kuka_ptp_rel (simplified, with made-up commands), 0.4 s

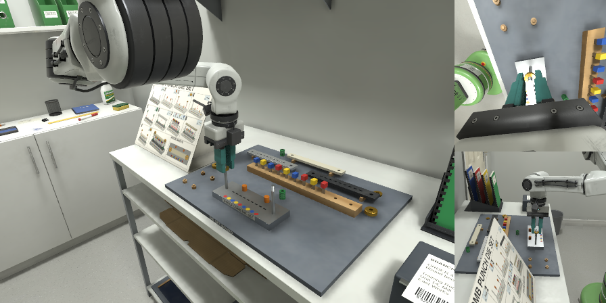R joints -95 85 106 124 -72 -82 59, 598 201 105, 0 9 -100, 100 0 0, 21. Torso joints 485. Base. Camera 169 -333 443, 58 71 -40, 75 -66 -7

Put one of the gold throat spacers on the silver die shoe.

PTP_REL {A1 -1.88, A2 -2.06, A3 1.76, A4 -3.55, A5 -1.95, A6 3.47, A7 5.27}
GRIP(0.5)
